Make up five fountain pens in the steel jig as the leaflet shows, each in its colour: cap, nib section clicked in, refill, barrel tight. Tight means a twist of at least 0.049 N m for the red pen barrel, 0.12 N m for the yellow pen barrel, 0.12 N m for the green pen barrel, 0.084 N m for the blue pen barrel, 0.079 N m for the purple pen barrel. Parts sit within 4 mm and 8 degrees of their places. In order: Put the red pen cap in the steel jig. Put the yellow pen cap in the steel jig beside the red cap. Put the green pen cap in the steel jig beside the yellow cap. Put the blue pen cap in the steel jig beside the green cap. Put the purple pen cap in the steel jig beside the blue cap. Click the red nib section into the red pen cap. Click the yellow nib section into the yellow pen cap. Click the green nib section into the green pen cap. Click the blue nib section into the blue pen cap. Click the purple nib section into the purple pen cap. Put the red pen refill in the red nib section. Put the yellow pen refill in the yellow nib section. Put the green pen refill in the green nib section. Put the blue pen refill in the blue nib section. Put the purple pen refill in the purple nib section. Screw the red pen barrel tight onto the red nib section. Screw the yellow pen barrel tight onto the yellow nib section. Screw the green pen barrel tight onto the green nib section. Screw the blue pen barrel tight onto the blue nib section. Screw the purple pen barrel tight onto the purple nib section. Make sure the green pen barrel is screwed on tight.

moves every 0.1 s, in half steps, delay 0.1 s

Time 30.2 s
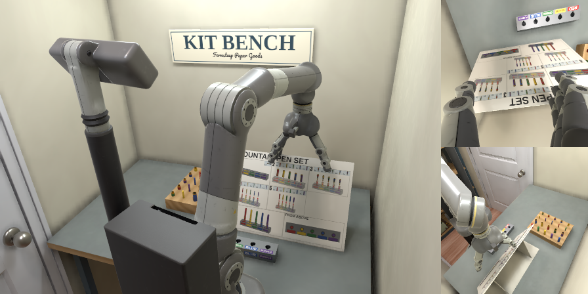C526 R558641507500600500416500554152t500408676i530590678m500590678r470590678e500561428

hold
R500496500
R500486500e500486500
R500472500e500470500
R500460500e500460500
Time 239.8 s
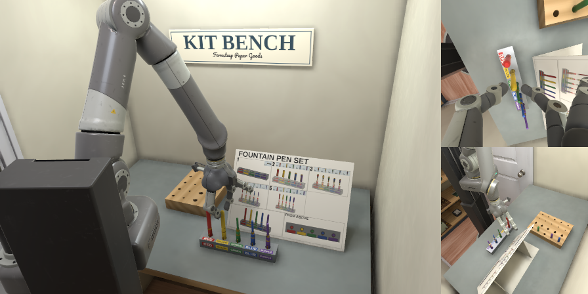C526 R490672487503600504554495584025t500475676i530625657m500523678r470625657e441517470

R500500500500396502500
R502500500500396500500
R500500500500394500500
R500500500500394500500e525500482
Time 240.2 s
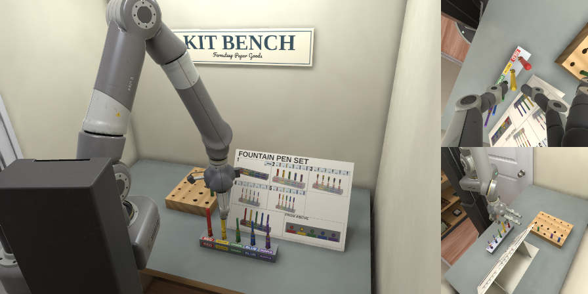C526 R490672487499600505476495597025t500475676i530625657m500523678r470625657e449515463

R500500500500394500500
R500500500500394500500
R500504500500394500500
R500508500500398500500
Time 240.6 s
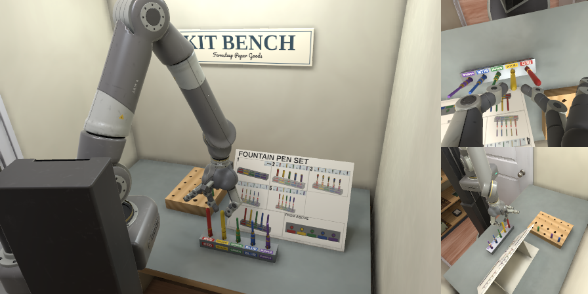C526 R490672487496600502412496547025t500475676i530625657m500523678r470625657e454515459

R500510500500416500500
R500510500500438500500
R500506500500468500500
R500502500500490500500
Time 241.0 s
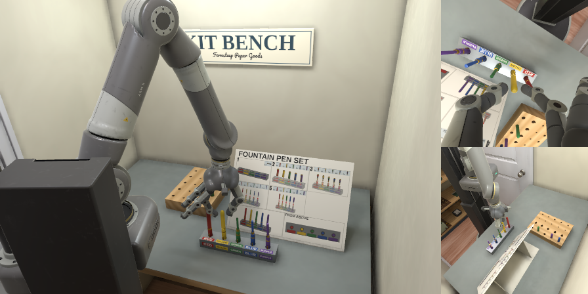C526 R490674487496600500400496494025t500475676i530625657m500523678r470625657e460517457

hold
hold
Rt500505500m500495500
R500502498t500506500m500494500
Rm500494500
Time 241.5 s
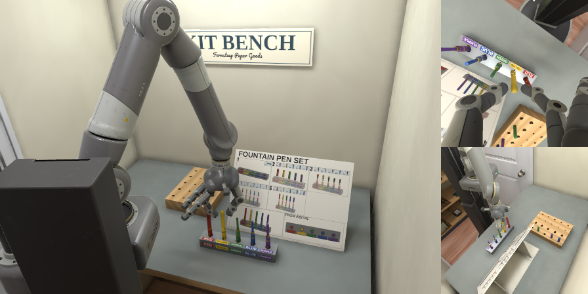C526 R490674487496600500401496490025t500475676i530625657m500523678r470625657e460517457

Rt500506500m500494500
Rt500506500m500494500
Rt500503500m500498500
Rt500508496i500498501m500486493r500498501
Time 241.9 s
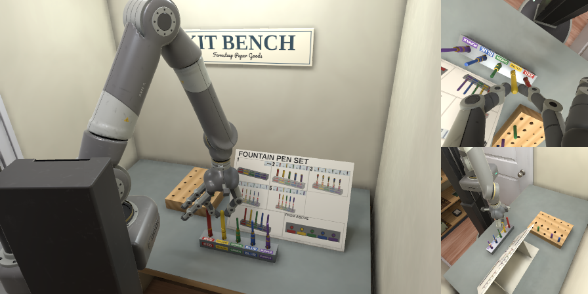C526 R490674487496600500401496490011t500482676i530625657m500517679r470625657e460517457

R500502500500504500500t500517492i500495504m500472486r500495504
R500502500500528500500t500524488i500493506m500463479r500493506
R500502500500554500500i500492506r500492506e489500515
R498502500500582500500i500492506r500492506
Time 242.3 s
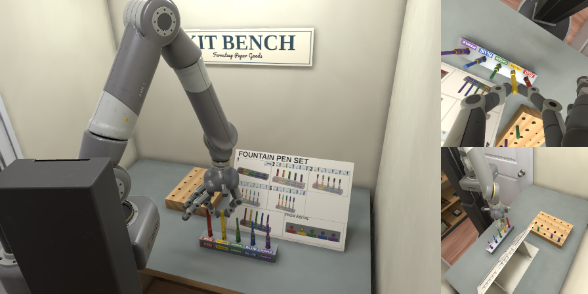C526 R490675487496600500400496494008t500483676i530621660m500515678r470621660e460517457

R498500500500604500500i500492506r500492506
R500500500500612500500i500492505r500492505
R500500500500612500500i500492505r500492505
R500500502500612500500i500492505r500492505
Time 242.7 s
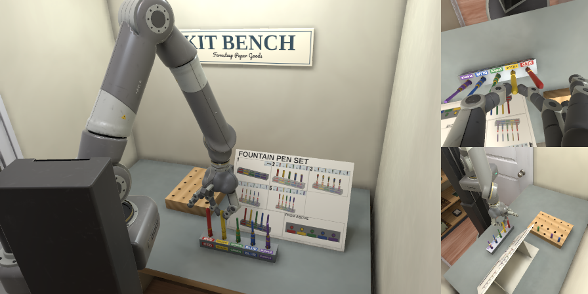C526 R490675487497600503426495567007t500483675i530610668m500514678r470610668e456517461

R500500502500612500500i500492505r500492505e467502531
R500500500500612500500i500493504r500492504
R500500500500612500500
R500500498500614500500
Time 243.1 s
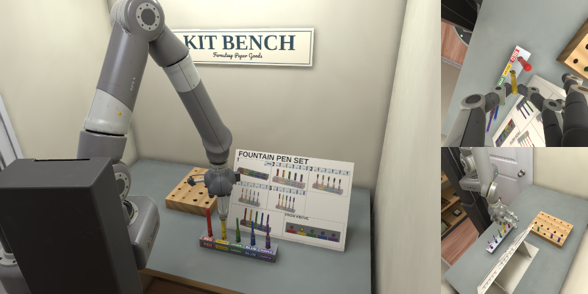C526 R490675487500600505503495600007t500483675i530600674m500514678r470600674e449517467

R498502500498612500500r500497501
R498502500498612500500
R500500500500612500500e448522551
R500500500500612500500
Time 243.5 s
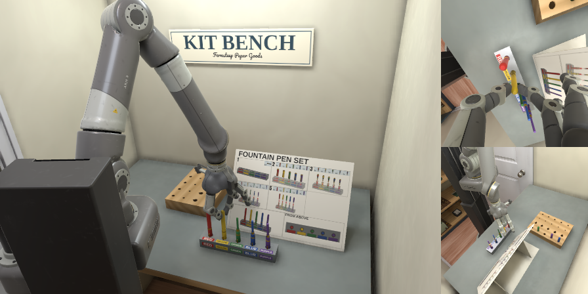C526 R490675487503600503579496561007t500483675i530598675m500514678r470595676e441519476

R500502500498612500500
R500502500498612500500
R500500500500612498500
R500500500500612498500
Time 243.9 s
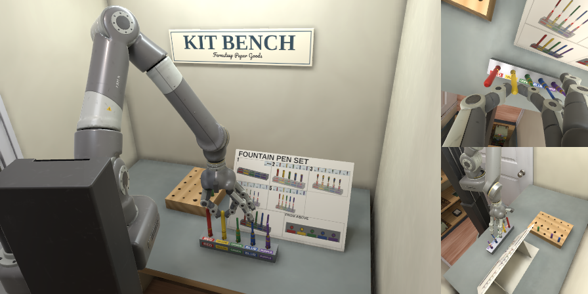C526 R490675487504600499598496479007t500483675i530598675m500514678r470595676e429526488

R500502500500610500500
R500502500500602500500
R500500500500590500500
R500500500500574500500
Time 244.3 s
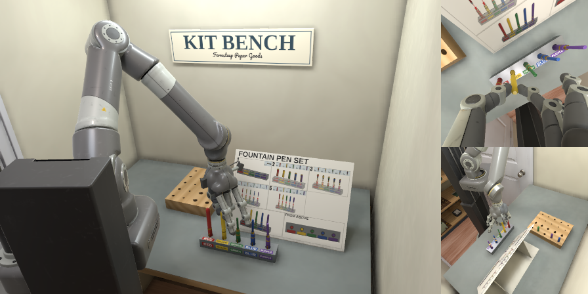C526 R490675487502600496549495413007t500484675i530598675m500514678r470595676e419537498

R500500500500564500500
R500500500500552500500
R500500500500542500500
R500500500500534500500
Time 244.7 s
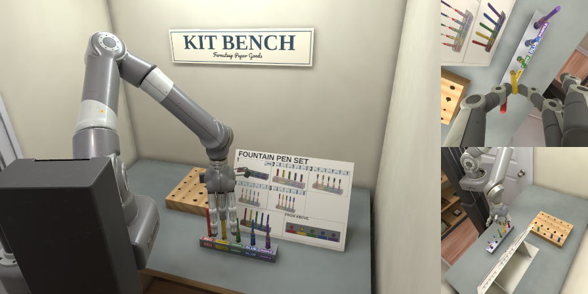C526 R490675487500600495505495400007t500484675i530598675m500514678r470595676e415544503

R500500500500526500500
R500500500500514500500
hold
hold
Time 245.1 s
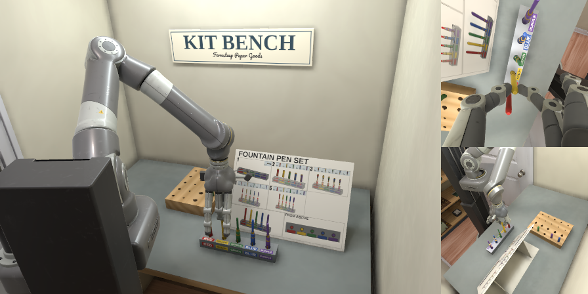C526 R490675487499600495482495402007t500484675i530598675m500514678r470595676e413546505

Rt500517492i500499500m500472486
Rt500506498m500490497
Rt500499500i500501500m500501500
Rt500498500i500501500m500501500
hold
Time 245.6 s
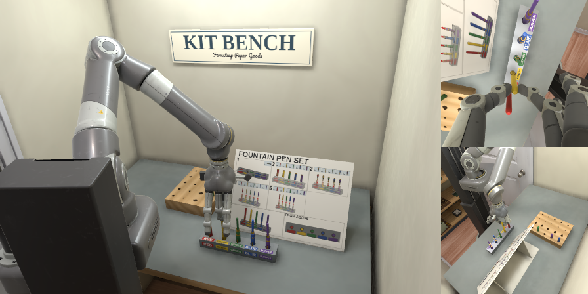C526 R490675487499600495482495402010t500483676i530598675m500516678r470595676e413546505

hold
hold
Rm500499499
hold
